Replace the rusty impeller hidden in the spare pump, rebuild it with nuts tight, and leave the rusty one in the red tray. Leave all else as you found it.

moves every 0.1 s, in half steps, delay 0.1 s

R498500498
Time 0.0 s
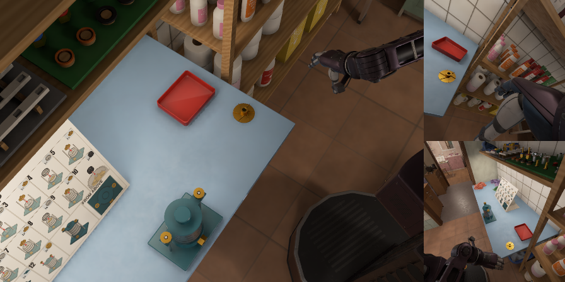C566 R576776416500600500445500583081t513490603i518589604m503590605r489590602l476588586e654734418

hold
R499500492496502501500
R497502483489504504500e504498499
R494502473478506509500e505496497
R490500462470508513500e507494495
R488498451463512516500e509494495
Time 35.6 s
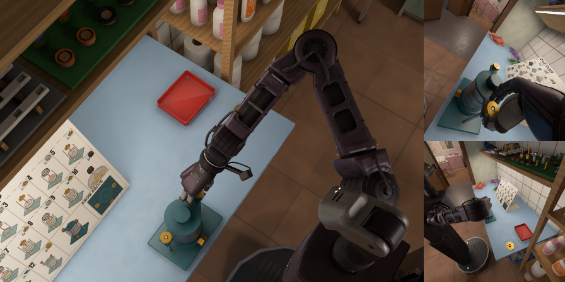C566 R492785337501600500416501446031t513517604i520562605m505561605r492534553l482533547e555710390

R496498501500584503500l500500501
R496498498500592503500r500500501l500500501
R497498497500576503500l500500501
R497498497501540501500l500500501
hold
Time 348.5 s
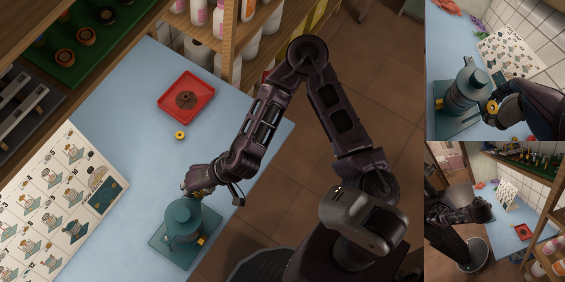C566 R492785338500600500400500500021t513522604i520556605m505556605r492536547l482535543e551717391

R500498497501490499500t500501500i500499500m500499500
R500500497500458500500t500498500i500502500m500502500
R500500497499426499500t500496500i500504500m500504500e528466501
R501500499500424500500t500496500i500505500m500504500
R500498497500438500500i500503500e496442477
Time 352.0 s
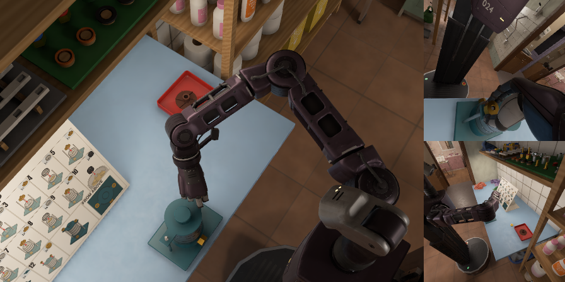C566 R492785338500600500517500401021t512522604i520555606m506556605r492534552l482533547e541726387

R499500499501600501500
R499500499500596503500r500500498l500500498e545438505
R499500499499586501500
R497500497500576500500e495388456
R496500498501566501500r500501498l500501498e469368423
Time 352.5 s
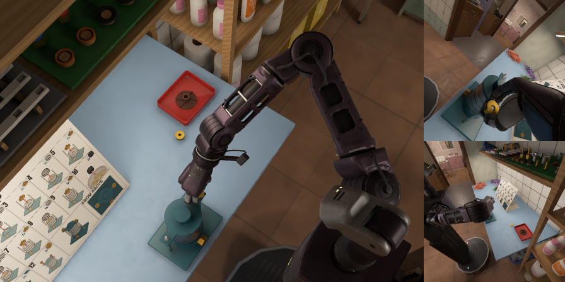C566 R492785338500600500439500421021t512522604i520555606m506556605r492534550l482533545e553713390

R502500496500544500500e474408438
R505500493497528497500e512514513
R501500499499526499500e533568554
R500498503500528500500t505515497i499495498r500501499l500501500
R500498500501528501500
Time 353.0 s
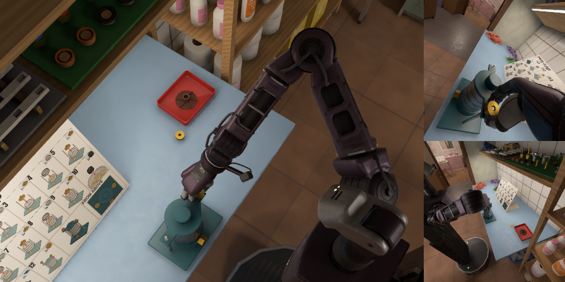C566 R492785338500600500416500446021t511522604i520555606m506556606r492535548l482534543e552703386

R499500499501528501500t504513497i498491497m499493497
R499500499500526500500
R499500499500544500500
R499500499500572500500
R499498499501570501500
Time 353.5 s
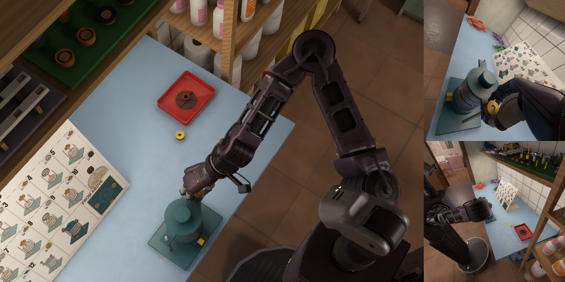C566 R492785338500600500403500476021t513522604i520555606m505556605r492535547l482535543e554712390

R499498499501536501500t501513496m500495498r499501499
R500498497500510500500
hold
hold
R500498500500498500500t501510498i499494498m500496499
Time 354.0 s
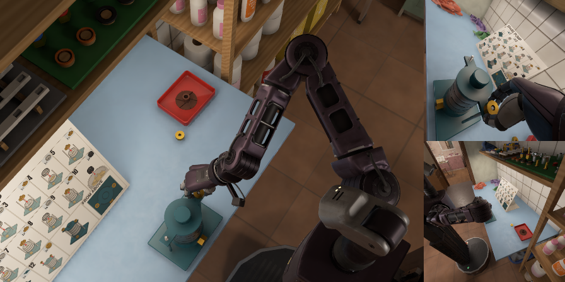C566 R492785338500600500400500500021t513522604i520555606m505556605r491536547l482535543e550716390

R501498499500490500500t500503500i500498500m500499500
R501500499500458500500t500499500i500501500m500501500
R501500499501426499500t500497500i500503500m500503500
R501500499500424500500t500495500i500504500m500505500
R500498494500438500500e497440476
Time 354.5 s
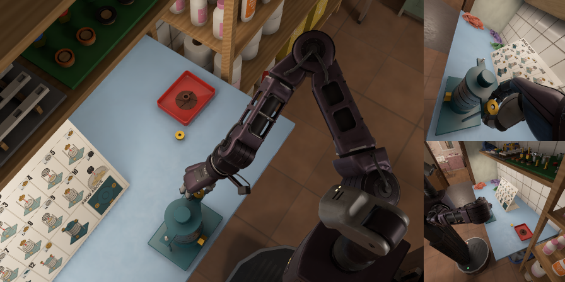C566 R492785338501600501406501466026t514520604i520559606m504558605r491536547l482535543e554714391

R500498494500450500500t500498500m500502500
R496498498500454500500i500503500r500500501l500500501e490470482
R496498501500450500500t499500500i500502499r500499503l500498502
R500500500500442500500m501500500r501497504l501498505
R503500497497436500500r500498505l500499503
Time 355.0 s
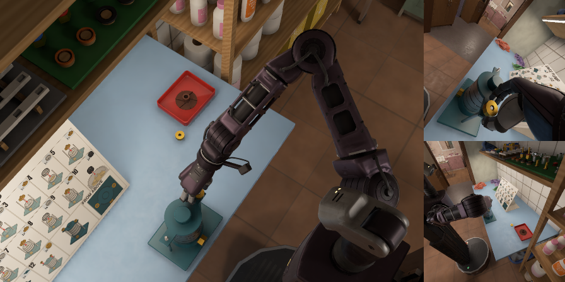C566 R492785338500600501431501428032t513517604i520562606m505561605r491535549l481534544e553707388

R502500496500426500500r500499503
R499500496500414500500r500500502l500500501e469562501
R499500496500404500500i500499500r500500502
R499500496500400500500l501500501e440534476
R500500497500400500500r500500502l500500501e434518465
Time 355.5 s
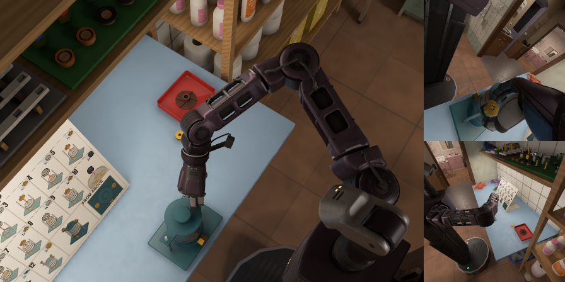C566 R492785338500600500497500400032t513517605i520562605m505561605r492534553l482533548e548726391

R500500497501400499500l500500501e426484451
R500500497501424499500l500500501e440470454
R500498497503464500500r500500501
hold
Rl500500501
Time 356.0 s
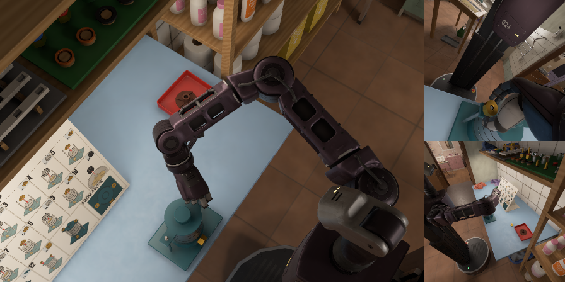C566 R492785338500600500554500416032t513517605i520561605m505561605r492534555l482534549e534724382

R501500499500500500500
hold
Rl501499501
hold
Re504512504
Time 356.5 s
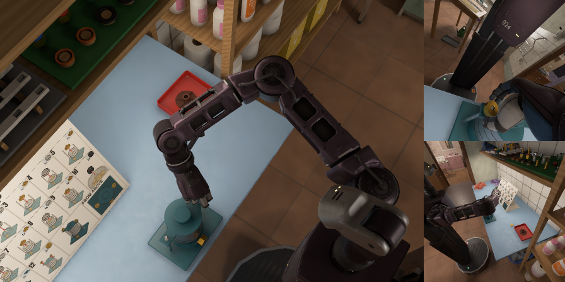C566 R492785338500600500554500416032t513517605i520561605m505561605r492534555l482533550e534724382

hold
Rt500505500i500495500m500495500e500516503
R500500497
Rt500505500m500495500
R500500497t500505500i500495500m500499500
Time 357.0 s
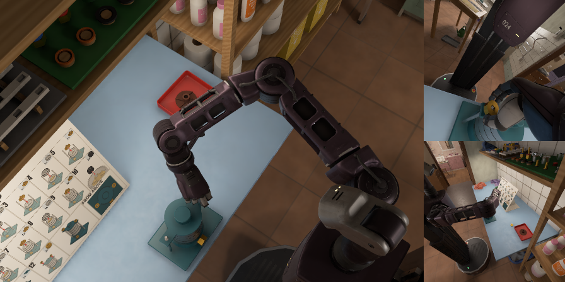C566 R492785338500600500554500416024t513521605i520557605m505558606r492533556l482533550e534727383

Rt500501500i499499500m500498499
R500500497500504500500t500506498i499497499m500496498r500500499l500500499
R500500497500514500500t501511497i499495499m500493498r500500497l500500498
R500500497501546501500t501509498i499496499m500495499l501500498
R500500497501578501500t501509498i499496499l501500498
R501500499500596500500m499495498r500500498l501500498e566482537
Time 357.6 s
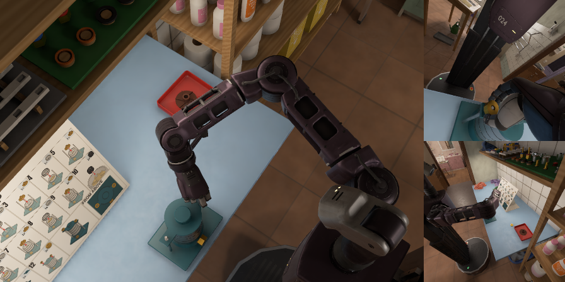C566 R492785338500600500542500409022t513522604i520556605m506556605r492533553l482533549e537727385

R499500499500600500500t501510498r500500498l500500498
R499500499500602500500t502511498i499495499m500494498r500500498l500500498e560456522
R499500499499598501500t502512497i499494499m500493498r500500498l500500498
R500500497499584501500t501513496i499493498r500500498e527424492
R499500496500574500500r500500498l500501498
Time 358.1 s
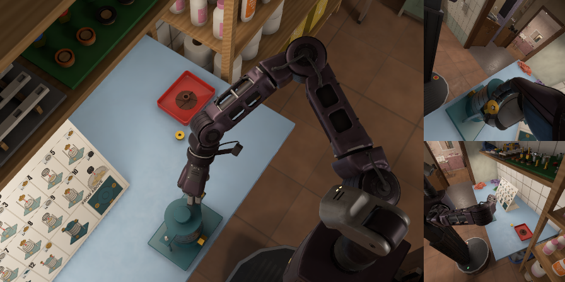C566 R492785338500600501458501409021t513523604i520556605m505556605r492533551l482533546e552718391

R496500498501566501500r500501498
R499498499500550500500e469390423
R503500495499532499500
R502500496499526499500t500510498i499496499m500496499r500501499l500501499
R500500503499526501500t503511498e529562550
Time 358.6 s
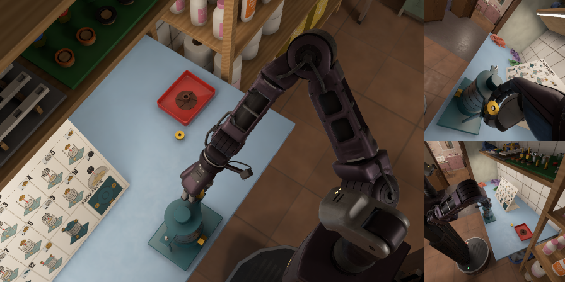C566 R492785337500600501420501440021t511522604i520555605m505556605r492534548l482534544e549696380

R500500500500526500500t503512497i500496499m500494498
R499500499500526500500t502512497i499494498m500493497r499501499
R499500499500526500500t501511497
R499500499500534500500t502508498i499496499m500495498
R499500499501560499500r500501500
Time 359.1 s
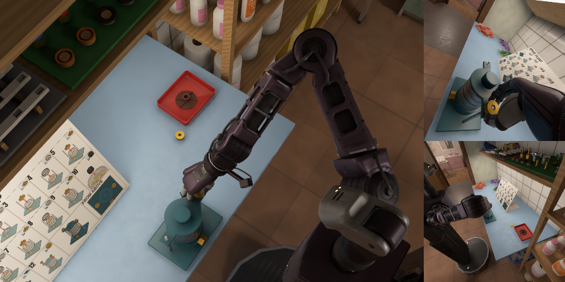C566 R492785338500600500409500460021t512523604i520556605m505556605r491535547l482535543e554708389

R499500499501574501500
R499498499500550503500t501510498i499495499
R499498499501520501500t501511497i499494499m500494498
Rt500509498i499496499m500495499
R499500499500500500500m500496499
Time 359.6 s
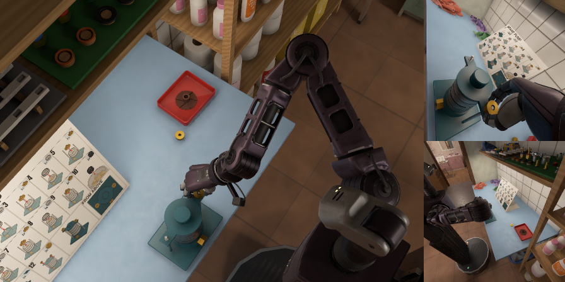C566 R492785338500600500400500500021t513522604i520556605m505556605r492536547l482535543e550715390

hold
Rt501508498
Rt500504499i500498499m500498499
R501498499500496500500t500499500i500501500m500501500
R501500499501468499500t500498500i500503500m500503500e517484504
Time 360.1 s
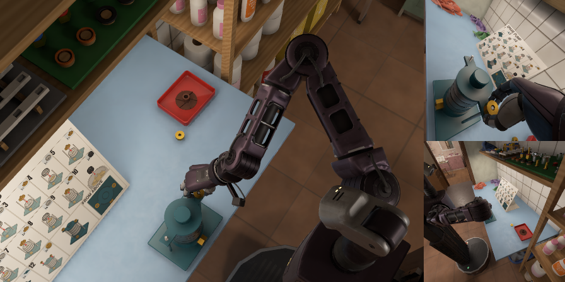C566 R492785338500600500400500499022t513521604i520556605m505556605r492536547l482535543e550715390

R501500499500432497500t500496500i500505500m500505500
R500500497500424500500i500503500
R499498496499440501500m500502500e504452483
R500498494500456500500m500501500r500500502l500499503
R500498497500462500500r500499503e479442462
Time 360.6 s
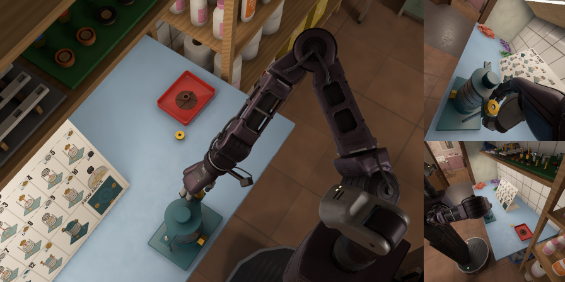C566 R492786338500600500412500452031t513517604i520561605m505561605r492536547l482535543e554707389

R499498499500464500500r500498506l501498503e487468477
R496500498501456501500i500501500l501499504
R499502499500440500500r500500503e522616558
R503500500499428499500r500500502
R504498502499416499500r500500502l500500501
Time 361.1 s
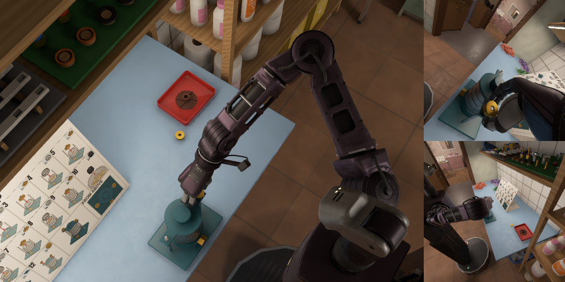C566 R492786338500600501439501421032t513517604i520561605m505562605r492534553l482533549e553710389

R500498494500406500500l500500501
R499500493500402500500
R499500496500402500500e436524471
R501500499500400500500e428498459
R500500497501402499500e428474449
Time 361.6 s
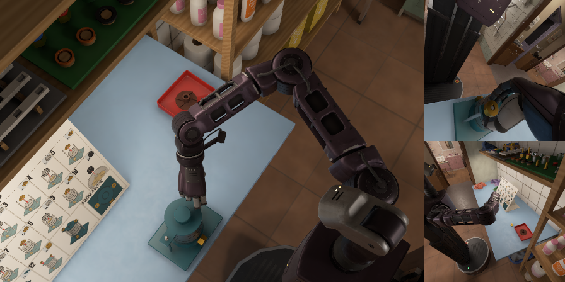C566 R492785338500600500517500402032t513517604i520562605m505562605r492534555l482533550e544728390

R500500497501430499500e446470457
hold
hold
R503500500501500501500
hold
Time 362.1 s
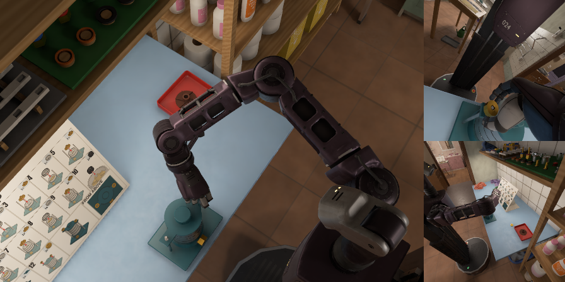C566 R492785338500600500554499416032t513517604i520562605m505562605r492534555l482533550e534724382

hold
hold
Re500514503
Re503524506
Rt500505500i500496500m500495500
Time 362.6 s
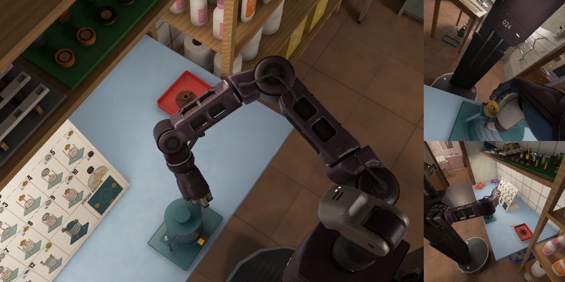C566 R492785338500600500554500416032t513517604i520562605m505562605r492534555l482533550e534725383

hold
Ri500496500m500495500
Rt500504500i500496500m500499499
R500500497500502500500t500499500i500496500
R500500497500504500500i500496500
R500500497500518500500t500504499i499499500m500496500
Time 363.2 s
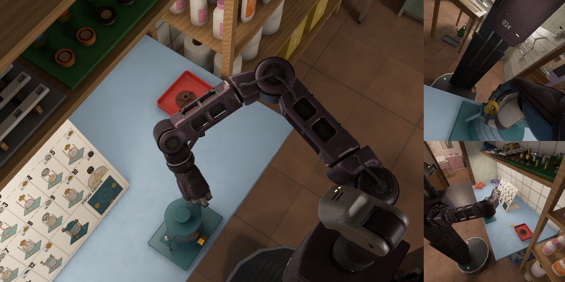C566 R492785338500600500554500416024t513521605i520557605m505558605r492534555l482533550e534727383

R500500497503554500500t501510498i499497499m500494499r500500498l500500498
R499500499503584500500t501509498m500495499l501500498
R500500497500598500500t501509498i499496498r500500498e566484537
R500500497499600501500t501510498i499495499m500495498r500500498l501500498
R500500497499600501500t501511498i499494499m499494498r500500498e557452519
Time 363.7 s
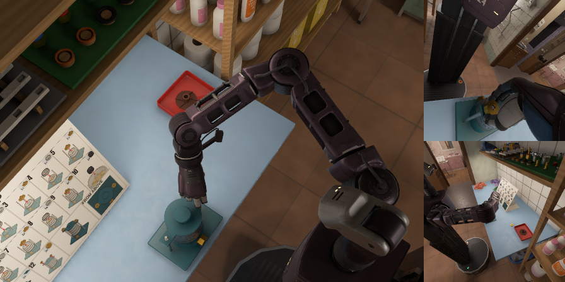C566 R492786338500600501506501400022t512522604i520556605m506557605r492534553l483533548e544725389

R500498497500594503500t502512497r500500498l500500498
R500498497500582503500i499494498r500500498l500500498
R497500497500574500500m500494498r500500498e495392459
R496500498500564500500t501512497r500500498l500501498e470372425
R500498497500544500500e471406432
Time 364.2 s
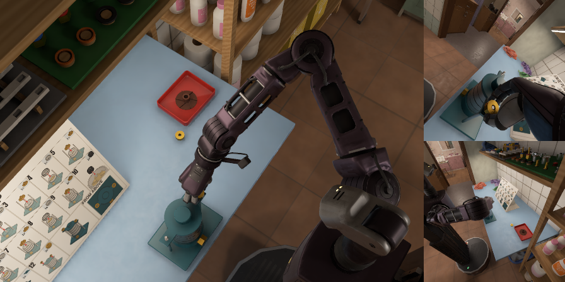C566 R492786338500600501434501425021t513522604i520556605m505556605r492534550l482533545e552707388

R503500495499530499500r500501498
R500500497497524500500e525550542
R499498501499526501500
R499498499500526500500e522560539
R497500497500526500500
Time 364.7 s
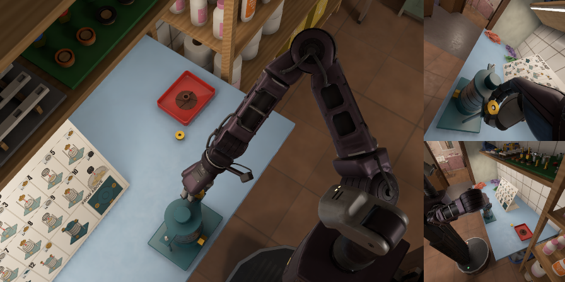C566 R492786338500600500415500448021t512523604i520556605m505556605r492535548l482534544e552703386

R499500499500526500500r499501499l500501499
R499500499501536501500
R499500499501562501500
R499498499500572500500
R499498499499548501500
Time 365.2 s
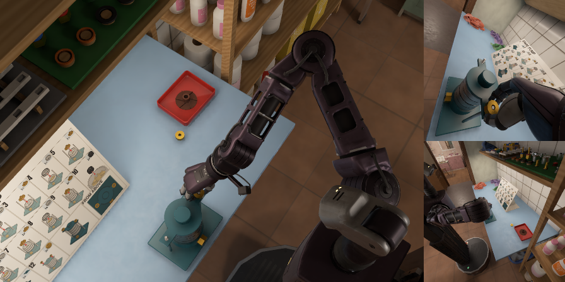C566 R492786338500600501402500478021t512523604i520556605m505556605r491536547l482535543e553714391

hold
hold
hold
Rt501508498i499497499m500496498
R499498499501490499500t500501500i500499500m500499500
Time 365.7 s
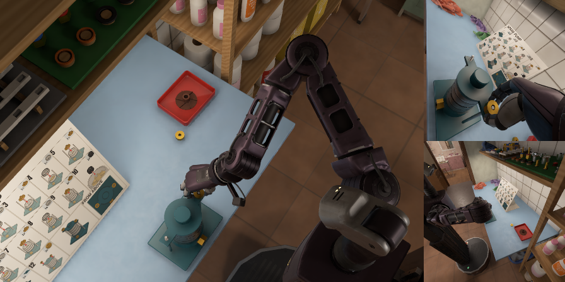C566 R492786338500600500400500499021t512522604i520556605m505556605r491536547l482535543e551716390

R499500499501458499500t500498500i500502500m500502500
R500500497501426499500t500496500i500504500m500504500e525468501
R501500499500426500500i500504500m500505500
R500498497499442501500m500503500e501448480
R500498497499454499500t500498500r500500501l500500502
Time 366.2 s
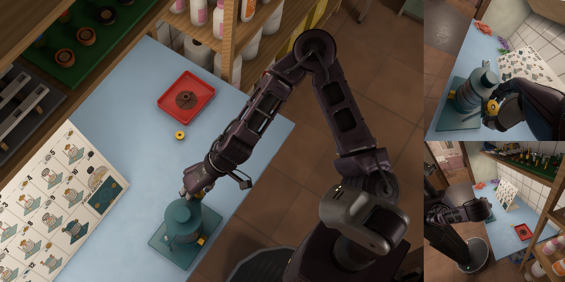C566 R492786338500600501410501456029t513518605i520560605m505560605r491536547l482535543e554711390

R499498499500458500500t500499500r500498505l500499503e484456474
R496498498501452501500r500499504l500498505e504524513
R499500499500444500500e515594543
R503500500499436499500r500500502l500500502
R503500500499424499500i500501500l501500501
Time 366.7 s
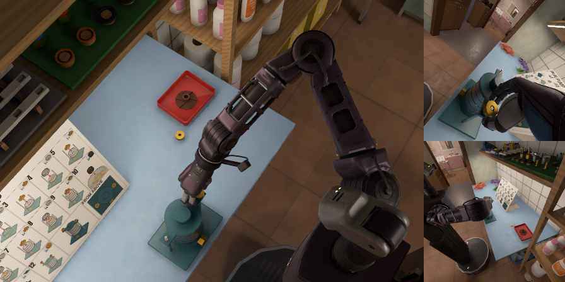C566 R492785338500600501437501422031t513517605i520561605m505561605r491535551l481533548e554711390

R500500494500412500500r500500502l501500501
R499500493500404500500l501500501e450552486
R499500496500400500500r500500502l500500501e439530474
R500500497500400500500l500500501e433510464
R500500497500398500500e426480451
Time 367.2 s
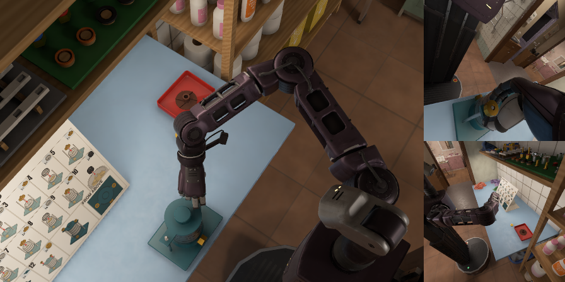C566 R492785338500600500513500401031t513517605i520562605m505561605r491534554l482533549e545728390

R500500497501422499500e440470454
R500498497503460500500r500499501
hold
hold
R501500499500500500500
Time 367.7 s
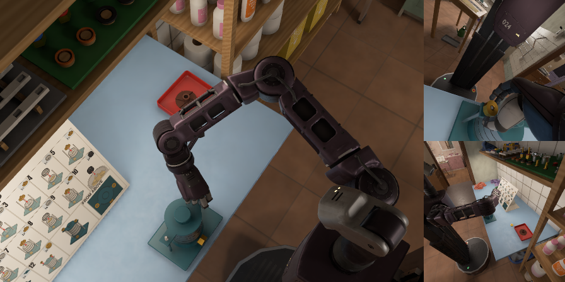C566 R492785338500600500554500416031t513517605i520562605m505561605r491533556l482533550e534724382

hold
hold
hold
hold
Re501518504
Rt500505500i500496500m500495500
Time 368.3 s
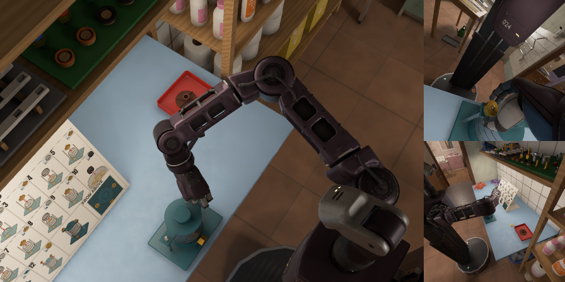C566 R492785338500600500554500416031t513517605i520562605m505561605r491533556l482533550e534724382

hold
Rt500505500i500496500m500495500e501506501
R500500497t500505500i500496500m500495500
R500500497501502499500t500500499m501500500
R500500497501504499500t500501499i499500500m500499499
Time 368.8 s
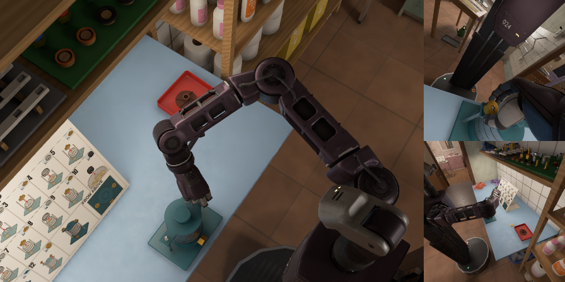C566 R492785338500600500554500416023t513521605i520557605m505557606r491533556l482533550e534728383

R500500497500510500500t501506498i499499499m500496498r500500499
R501500499501542501500t501512498i499497499m500494498r500500498l501500498
R500500497501576501500t501511498r500500497
R501498499500596500500i500496499e567482539
R501498499499600501500t501510497i499495499m500494498r500500498l501500498
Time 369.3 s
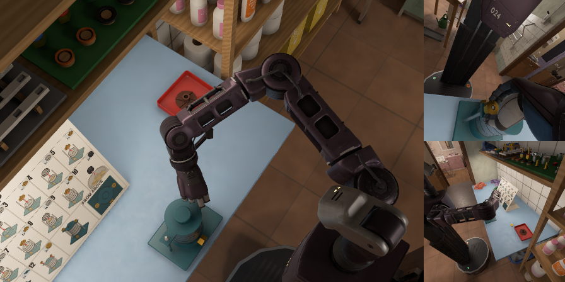C566 R492786338500600501529501404022t512522604i520557605m505556605r491533554l482533548e540727387

R500500497499600501500t502512497i499494499m499493498r500500498e561456523
R500500497499598501500t502513497r500500498l500500498
R500498497500588500500r500500498l500500498
R499500496501576501500r500500498e503400468
R497500497501568501500m500493497r500500498l500501498
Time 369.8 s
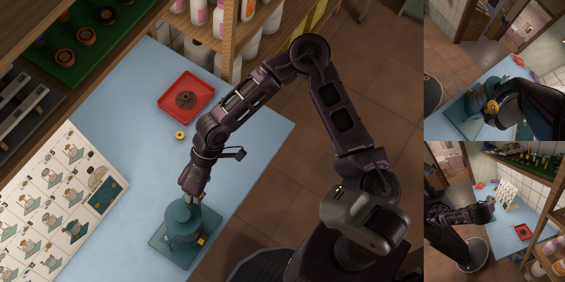C566 R492786338500600501447501415021t513523604i520557605m505556605r492533551l482533546e553715391

R497498497499550501500e466384420
R502500493497532497500e495472480
R502500496499524499500t501513497m500495499r500501499l500501499e526548541
R500500500499526501500t503514496m501494498
R500500500501526501500t504514496r500501499e522562542
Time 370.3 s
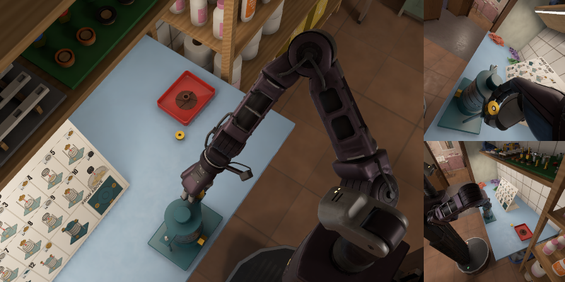C566 R492786338501600500418501443021t511522605i520555605m504556605r492533549l482534544e551700383

R497500497500526500500r500501499
R499500499500526500500e512544522
R499500499500528500500
R500500497500550500500
R499500499501574501500t502509498i499497499m499495498r500501499
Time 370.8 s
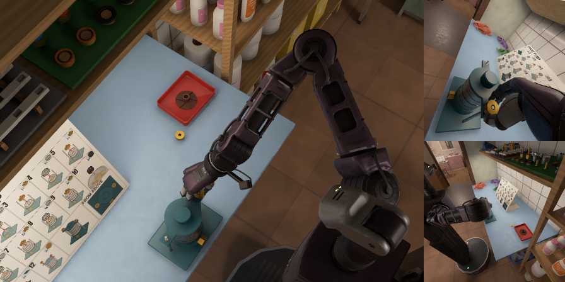C566 R492786338500600500407500463021t512523604i520556605m506556605r492535548l482535543e554712390

R499498499501560501500t502510498i499496499m499494498
R497498497501528501500t502512497i499495499
R499500499500506500500t501514497i499494499m500494498r500501500
Rt501513497i499495499
R499500499500500500500t501511497i499496499m500495499
